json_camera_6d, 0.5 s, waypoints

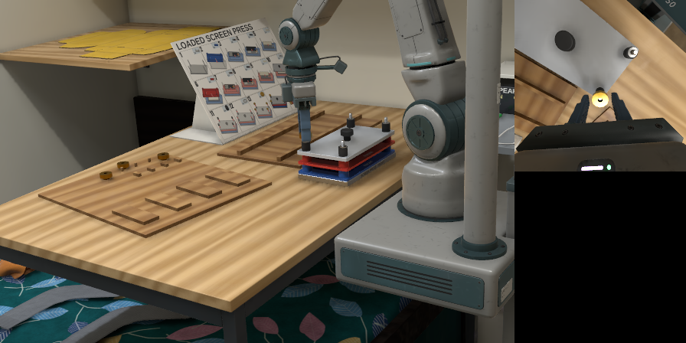R 106 -87 1795, 8 94 33, 6 32 -94, 41. Base. Camera 1461, -7 -94 -33
{"arm": {"position": [0.106, -0.087, 1.795], "rotation": [0.996, -0.090, 0.028, 0.056, 0.323, -0.945], "gripper": 0.041}, "base": [0.000, 0.000, 0.000]}

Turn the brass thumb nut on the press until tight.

{"arm": {"position": [0.108, -0.087, 1.795], "rotation": [0.435, -0.329, 0.838, 0.897, 0.080, -0.435], "gripper": 0.041}, "base": [0.000, 0.000, 0.000]}
